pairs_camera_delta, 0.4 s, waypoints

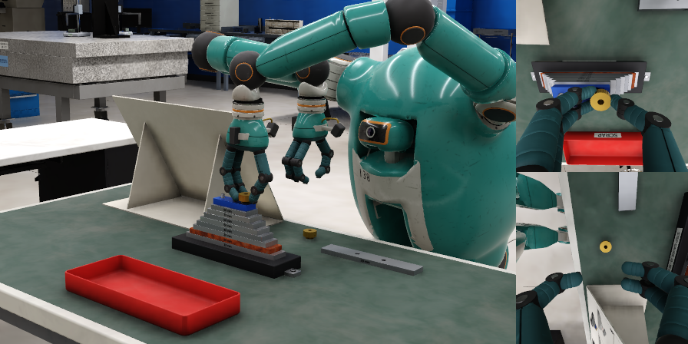R 110 18 1694, -1 98 22, -64 16 -75, 47, tips 0 -33 129, 12 32 131, -12 31 130. L -21 42 1523, -2 98 21, 73 16 -67, 17, tips 0 18 144, 12 -15 146, -12 -17 146. Base. Camera 499, 1 -98 -21

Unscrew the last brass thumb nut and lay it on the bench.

R: position x=+0 y=+0 z=+0 grip=-1 thumb thumb_x=+0 thumb_y=+0 thumb_z=+0 index index_x=+0 index_y=+0 index_z=+0 middle middle_x=+0 middle_y=+0 middle_z=+0 | L: position x=-1 y=+0 z=-1 rotation rx=-0.6 ry=+16.5 rz=+3.6 grip=+9 thumb thumb_x=+0 thumb_y=+5 thumb_z=+0 index index_x=+0 index_y=-6 index_z=+0 middle middle_x=+0 middle_y=-5 middle_z=+0 | base forward=+0 left=+0 turn_left=+0.0
